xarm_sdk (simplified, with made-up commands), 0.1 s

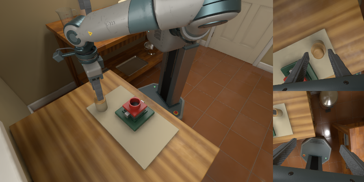R 521 27 1219, 0 0 -100, 0 -100 0, 128. L 592 313 1001, 0 0 -100, 3 -100 0, 56. Camera 630 748 1447, -31 -61 -73, -90 44 1
right.set_servo_cartesian([521.5, 26.9, 1219.2, 179.9, 0.1, 0.0])
right.set_gripper_position(850)
left.set_servo_cartesian([592.3, 312.6, 1001.2, 179.8, 0.0, 1.7])
left.set_gripper_position(371)

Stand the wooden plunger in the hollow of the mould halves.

right.set_servo_cartesian([521.7, 27.1, 1219.1, 180.0, 0.1, 0.0])
left.set_servo_cartesian([592.4, 312.9, 979.9, 179.7, -0.1, 1.8])
